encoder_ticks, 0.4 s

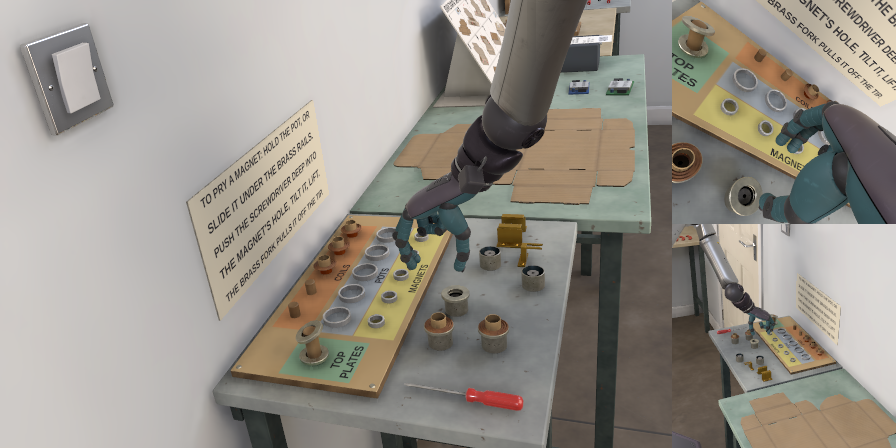R joints -31 61 -38 112 -40 -33 62, 548 5 67, 0 0 -100, 100 1 0, 52, tips 15 13 124, 24 80 125, 6 81 125, -10 40 66, -22 39 59. Torso joints 788. Base. Camera 242 772 554, 46 -77 -44, -88 -44 -15
1701,2741,1615,3322,1590,1676,2759,52,15,13,124,24,80,125,6,81,125,-10,40,66,-22,39,59,788,0,0,2048

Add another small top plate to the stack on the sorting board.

1684,2735,1601,3374,1593,1615,2710,52,15,13,124,24,80,125,6,81,125,-10,40,66,-21,39,59,787,0,0,2048
